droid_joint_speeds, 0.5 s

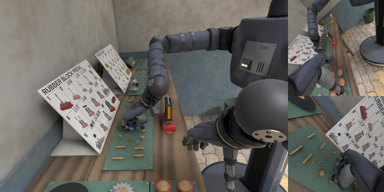R joints 90 16 -108 87 54 -84 95, 599 -78 27, -6 -17 -98, 94 -33 0, 1, tips 17 34 106, 19 56 108, 7 44 65, -10 42 57, -22 41 52. L joints 52 48 -30 92 99 -102 -59, 496 265 141, 1 0 -100, 11 99 0, 96, tips 15 12 123, 21 -106 124, 4 -106 125, -13 -107 122, -28 -104 102. Torso joints 642. Base. Camera 708 494 447, -24 -87 -42, -95 30 -7

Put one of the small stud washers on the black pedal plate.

[0.29, 0.35, 0.09, 0.70, 0.10, -0.07, -0.17, 0.99, 0.000, 0.000, 0.000, 0.000, 0.000, 0.000, 0.000, 0.000, 0.000, 0.000, 0.000, 0.000, 0.000, 0.000, 0.000, 0.00, 0.00, 0.00, 0.00, 0.00, 0.00, 0.00, 0.00, 0.000, 0.000, 0.000, 0.000, 0.000, 0.000, 0.000, 0.000, 0.000, 0.000, 0.000, 0.000, 0.000, 0.000, 0.000, -0.002, 0.000, 0.000, 0.000]
